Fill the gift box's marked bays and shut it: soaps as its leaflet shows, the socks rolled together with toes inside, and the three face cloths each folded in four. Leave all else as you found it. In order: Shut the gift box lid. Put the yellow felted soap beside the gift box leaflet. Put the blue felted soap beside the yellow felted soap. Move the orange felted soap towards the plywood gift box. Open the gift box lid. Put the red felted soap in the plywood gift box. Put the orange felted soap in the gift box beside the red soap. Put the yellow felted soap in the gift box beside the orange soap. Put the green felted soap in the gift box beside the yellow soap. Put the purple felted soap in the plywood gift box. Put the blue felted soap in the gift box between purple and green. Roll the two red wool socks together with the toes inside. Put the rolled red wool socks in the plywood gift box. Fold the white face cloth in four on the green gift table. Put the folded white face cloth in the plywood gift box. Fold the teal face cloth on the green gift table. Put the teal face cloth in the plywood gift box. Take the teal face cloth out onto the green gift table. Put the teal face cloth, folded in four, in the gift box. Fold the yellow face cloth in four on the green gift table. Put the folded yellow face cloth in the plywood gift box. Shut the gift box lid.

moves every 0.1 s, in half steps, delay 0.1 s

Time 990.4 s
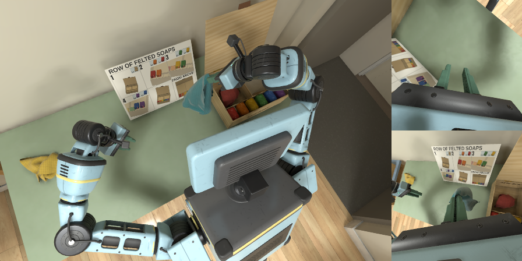C571 R529644345447581526563516576002e618647344 L457704301540592506452526417029e430675224

R489506500484522504500 L507508517491474480500
R491506499484522504500 L510508518490474480500
R491508499484524504500 L511508521490474482500
R491508499487524505500 L514508522490474482500
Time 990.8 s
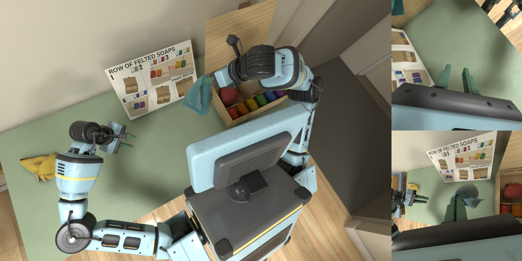C571 R527645345449582525572525564002e616646343 L459706304550586508471525408029e429677225

R491506499487522505500 L516506523490474480500
R491506499484522504500 L517506525490474480500
R491508499484524504500 L518508527490474482500
R491508499484524504500 L519508529490472482500
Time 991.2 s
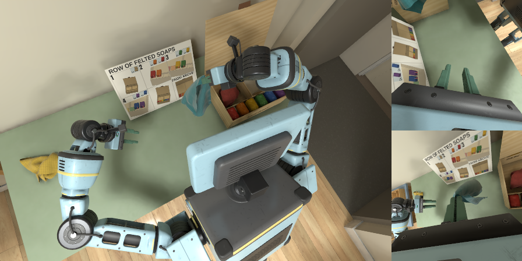C571 R525647345450583525581535547002e614646343 L462707309560579512494520402029e429679227

R491506499484522504500 L521508528490472480500
R491506499486522504500 L521508528490474480500
R491508499487524505500 L521508530492474482500
R491506499487522505500e486508504 L521508530492474482500
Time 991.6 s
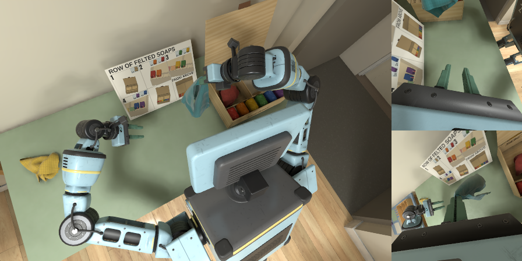C571 R523649345452584524587543525002e612646343 L467709317568571520520509402029e429681229

R493504499488518503500e483510505 L519506525492480486500
R495504498492512501500 L511504517494486492500
R497502499496506502500 L506502508498492494500
hold
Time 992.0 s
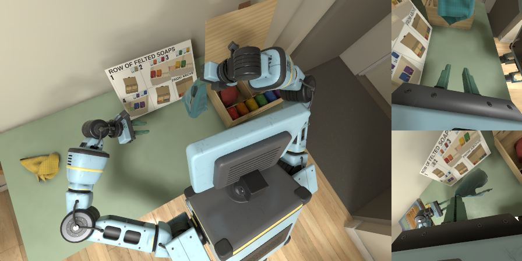C571 R521650345453585523588547509002e610647344 L471711322571565527535501406029e429683230

hold
hold
hold
hold
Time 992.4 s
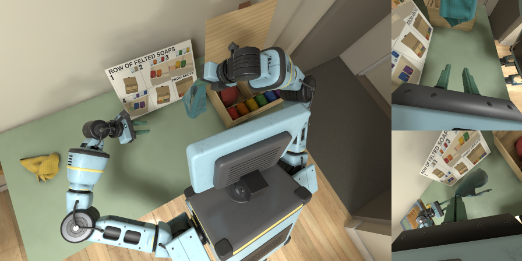C571 R521650345452585523588547508002e610647344 L471711322571564528537500407029e429683230

hold
hold
hold
hold
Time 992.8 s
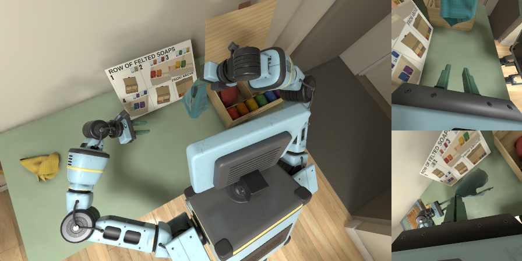C571 R521650345452585523588547508002e610647344 L471711322571564528537500407029e429683230

hold
hold
hold
hold
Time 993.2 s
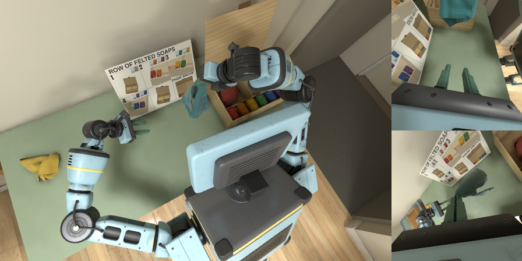C571 R521650345452585523588547508002e610647344 L471711322571564528537500407029e429683230

hold
hold
hold
hold
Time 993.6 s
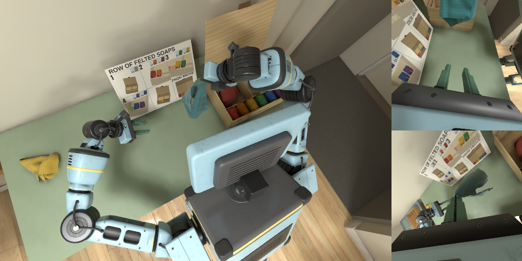C571 R521650345452585523588547508002e610647344 L471711322571564528537500407029e429683230

hold
hold
hold
R500500500496506502500 L509496501502496499497
R500500500493512503500 L516494502502492499500
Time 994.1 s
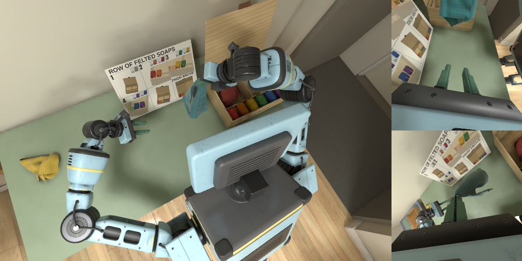C571 R521650345452585523588547508002e610647344 L471711322571564528537500407029e429683230

R502500499491518504500 L520490502502488499500
R502500499489520505500 L525488503501486497500
R500500500487522505500 L527486502501484497500
R501498502487522505500 L527486502501484497500e501486487
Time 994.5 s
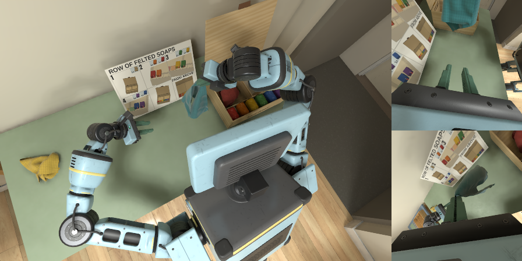C571 R522650345453585523587550494002e610647344 L476709323569563535544501410026e429682227

R500498500488522503500 L528486504502484499500e502484488
R500500500488522503500 L528486504502484499500e502484488
R500500500487522505500 L527486502501484497500
R500500500487522505500 L525488503501486497500
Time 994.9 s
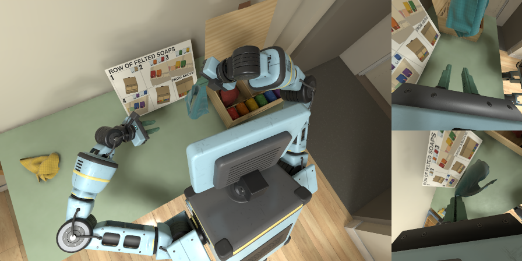C571 R521650345454586523583551477002e610647343 L481706323566562542554501416026e429679224

R500500500489522505500 L527488502501486497500
R500500500489522505500 L527488502502484499500
R500500500487522505500 L527486502502484499500
R500500500487522505500e504492494 L527486502501484497500
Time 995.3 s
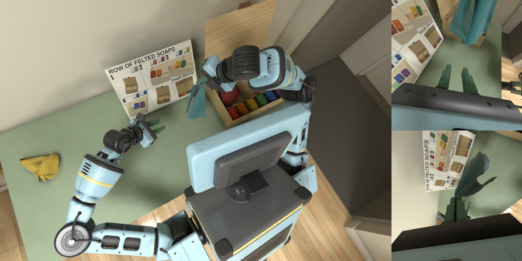C571 R521650345454586523575551459002e610646343 L487703323561561550563500422026e429676222

R500500500488522503500 L525486503501484497500
R500498500488522503500 L525486503504486498500
R500500500491516504500 L520490502502490499500
R500500500493512503500 L513494501501492497500
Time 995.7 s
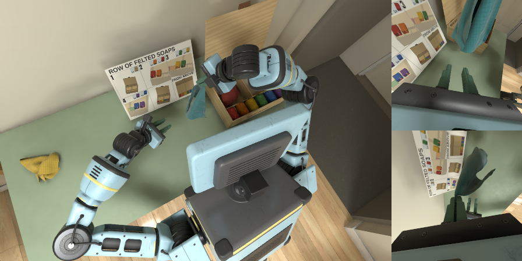C571 R521650345455587522565549442002e610645342 L493700324556559558572500431026e430672222

hold
L500498500500498500500
hold
hold
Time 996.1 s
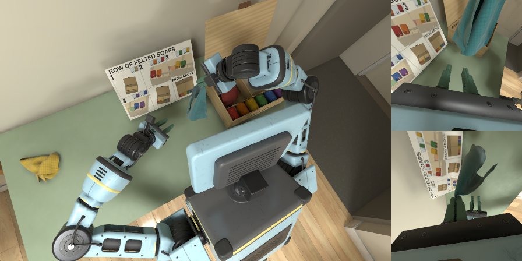C571 R521650345455587522560547435002e610645342 L495699324553558562576500435026e431670221

hold
hold
L501500502
hold
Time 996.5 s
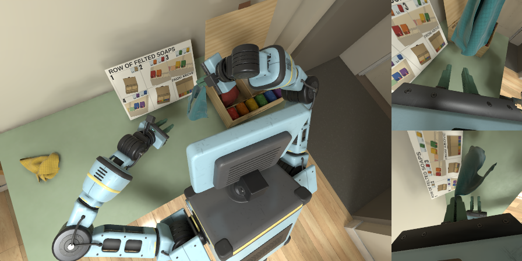C571 R521650345455587522560547435002e610645342 L495699324553558561576500435026e431670221

hold
hold
hold
hold
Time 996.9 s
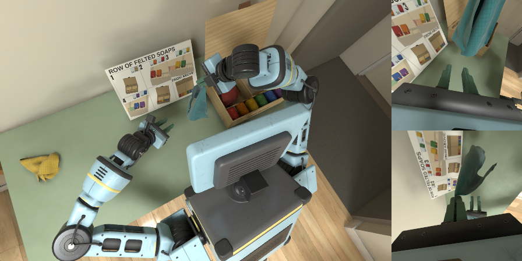C571 R521650345455587522560547435002e610645342 L495699324553558561576500435026e431670222

hold
hold
hold
hold
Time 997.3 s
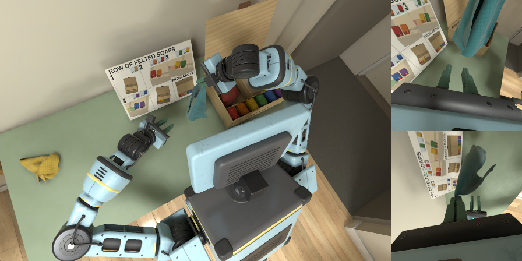C571 R521650345455587522560547435002e610645342 L495699324553558561576500435026e431670222

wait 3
R500500500498504501500 L507496506
R500500500496510502500 L513488514
R500500500493514503500 L520482522502502499500
R500500500492516506500 L523478525
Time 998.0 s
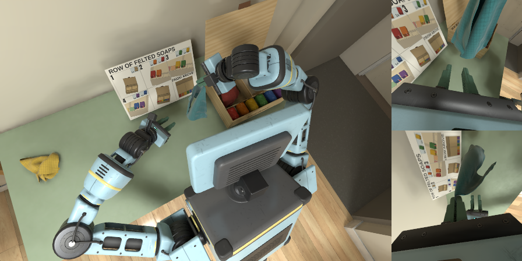C571 R521650345455587522556546431002e610645342 L497697326553558561576500434026e432669224

R500500500492516506500 L524478527502500499500
R500500500493516503500 L522478527504500498500
R500500500493516503500 L524478527
R500500500491516504500 L524476527503502497500
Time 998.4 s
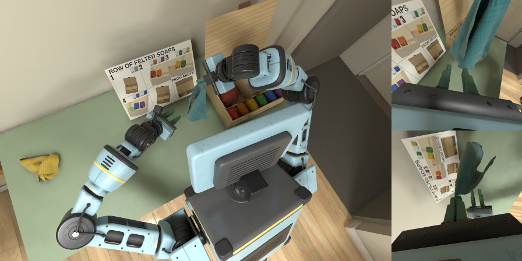C571 R521650345455586522545544422002e610645342 L503692332554557562575500434026e434665230

R502500499491516504500 L524476527
R500500500493516503500 L522480526
R500500500494512502500 L517484519502500499500
R500500500494508502500 L512488512
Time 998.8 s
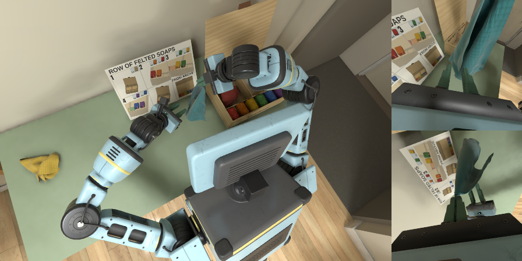C571 R521650345455587522535540415002e611644341 L507688337556555562574500433026e437662237

L505492507
hold
L500500500
hold
hold
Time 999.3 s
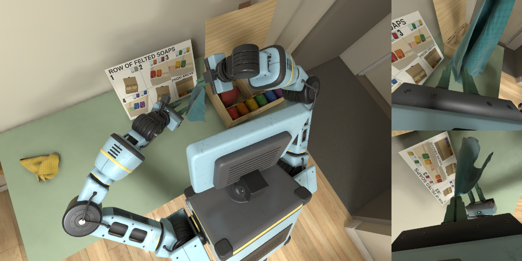C571 R521650345455587522532538413002e611644341 L509686339556555562574500433026e438661239

hold
hold
hold
hold
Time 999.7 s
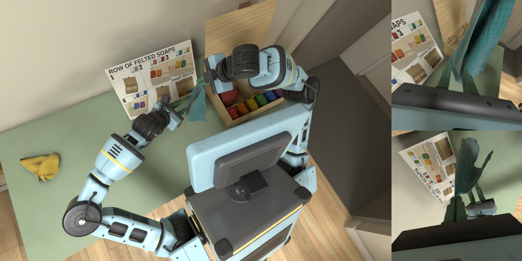C571 R521650345455587522532538413002e611644341 L509686339556555562574500433026e438661239

hold
hold
hold
L506504504500502500500
L512508508500504500500
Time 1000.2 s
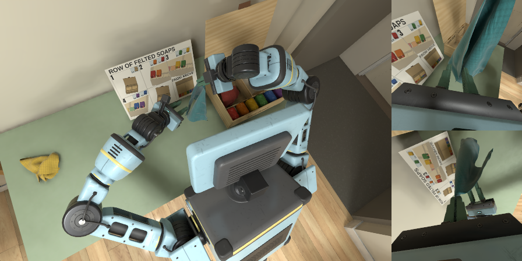C571 R521650345455587522532538413002e611644341 L509686339556555562574500433026e438661239

L518510512499504498500e507498517
L521512513499504498500
L518514516
L517514519
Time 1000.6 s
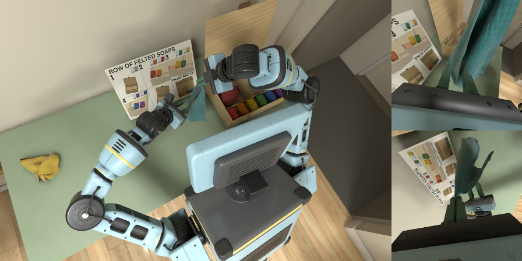C571 R521650345455587522532538413002e611645341 L513688341558554561572500431026e439661242

L514516518
L513518514
L508522508
L502526504
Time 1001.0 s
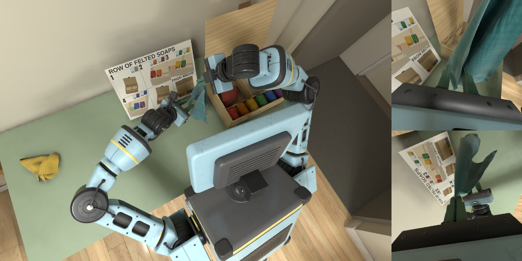C571 R521650345455587522532538413002e611644341 L516692345558554560572500431026e441661247

L497530499
L497530497
L497528497
L497528497
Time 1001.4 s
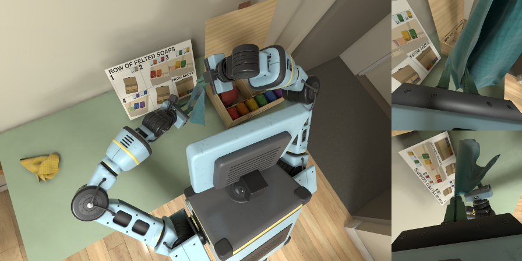C571 R521650345455587522532538413002e611644341 L516699345558554560572500431026e441663248

L496528495
L495526493
L492526492
L491526493
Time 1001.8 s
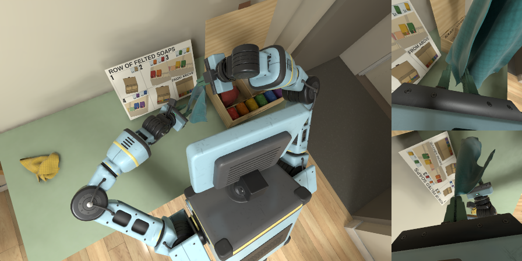C571 R521650345455587522532538413002e611644341 L515705344558554561572500431026e440665247

L493520494
L496512495
L497506497
hold
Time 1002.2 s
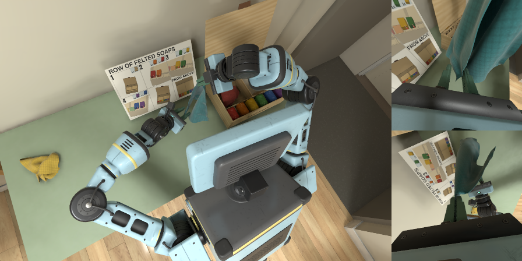C571 R521650345455587522532538413002e611645341 L514709342558554561572500431026e438667246

L500502500
hold
hold
hold
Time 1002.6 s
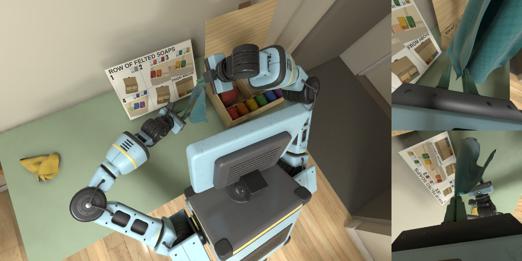C571 R521650345455587522532538413002e611645341 L513709342558554560572500431026e438667246

hold
hold
hold
hold
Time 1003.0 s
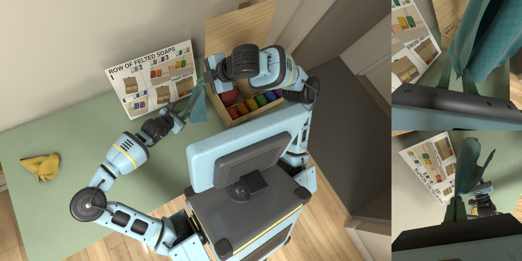C571 R521650345455587522532538413002e611644341 L514709342558554560572500431026e438667246

hold
hold
hold
hold
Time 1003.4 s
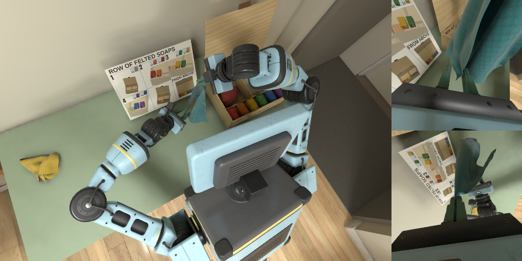C571 R521650345455587522532538413002e611644341 L514709342558554560572500431026e438667246

hold
L500502500500500500495
L499504498
L499504498500500500495
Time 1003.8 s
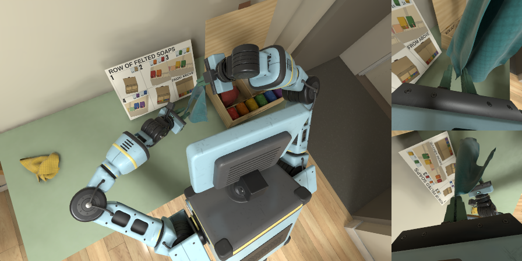C571 R521650345455587522532538413002e611644341 L514709342558554560572500431021e438667246

hold
L500502500500500500495
hold
L500500500500500500497
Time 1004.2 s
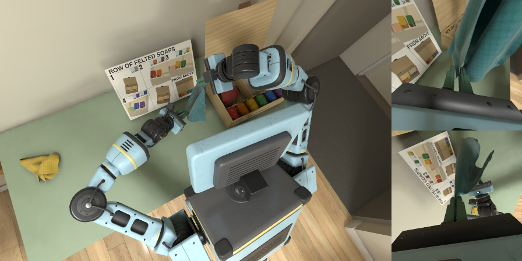C571 R521650345455587522532538413002e611644341 L513710342558554561572500431011e438667246

hold
L500500500500500500497
hold
hold
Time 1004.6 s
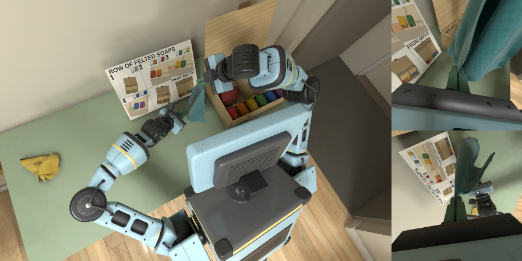C571 R521650345455587522532538413002e611644341 L513710342558554561572500431002e438667246

hold
hold
L500500500500500500505
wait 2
R504504498502494499500 L493498494498502505500
R505506496505488496500 L486496487495504509500
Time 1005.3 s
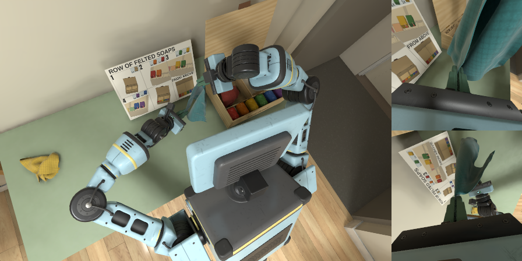C571 R521650345455587522532538413002e611644341 L513710342558554561572500431002e438667246

R508510492506482493500 L480492483492508512500
R510512492506476493500 L477492477491510515500
R510512494506476493500e509504505 L477492475489508515500
R510512494505476491500 L477490475489508515500
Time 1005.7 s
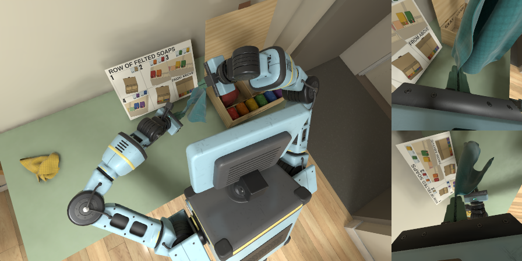C571 R523652344456588519545540420002e611646343 L509709338556562554568502427002e437667243

R511514491505474491500 L478490474489508515500
R509516490506474493500 L477492477489508515500
R510516492506476493500 L479492476489508515500
R510514492506476493500 L481490475489510515500
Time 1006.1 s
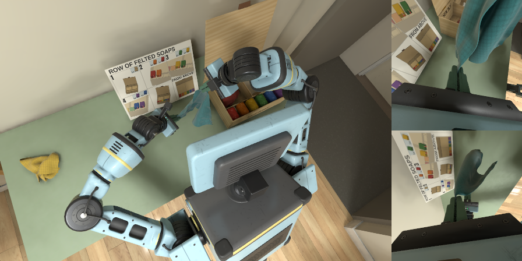C571 R525655342458589515562540432002e613648344 L504706333551573546563504423002e437664241

R510516492506476493500 L482490477489510515500
R510518492505476491500 L482490477489508515500
R509518490505474491500 L484490477488506518500
R508516488504474494500 L485488474488504518500
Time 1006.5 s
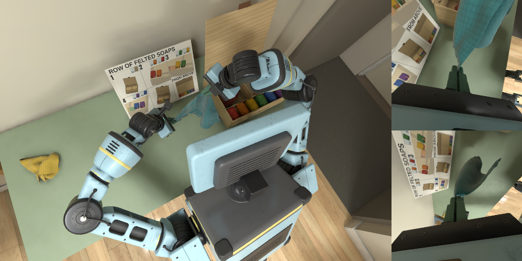C571 R527659340461591511575539447002e613650346 L500704328545582536557505418002e438661240

R511518489502474495500 L485488474490504517500
R511520489502474495500 L485488474490506517500
R509520490501474493500e502508506 L485488476490506517500
R509520490501474493500 L487486475490506517500e504496505
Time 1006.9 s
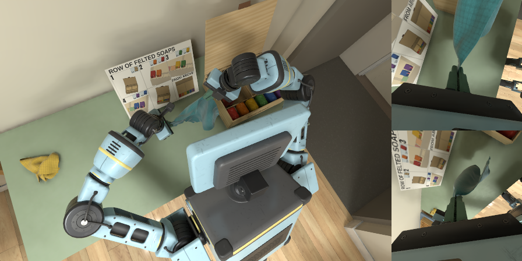C571 R529663337463593506586537464002e614653348 L496702322534590528553506416002e440657239

R511520489504474494500 L488486472488504518500e499506509
R509522490504474494500 L488486472488504518500e501502508
R508522488502474495500 L491486473490506517500e507492506
R510524487502474495500 L491486473490506517500e506494508
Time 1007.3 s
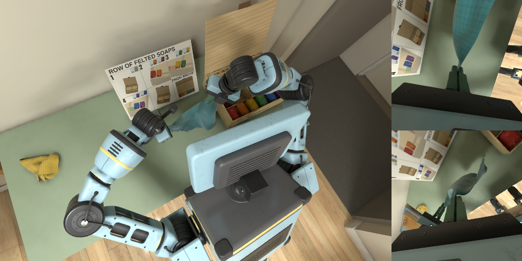C571 R531667335467594502592533481002e614655349 L493699317524595521550506414002e441656240

R511524489501474493500 L492486475490504517500e505498511
R510524487501474493500 L494488474489504515500
R510524487502474495500 L494488474487504516500
R510524487503474497500 L495486474488502518500
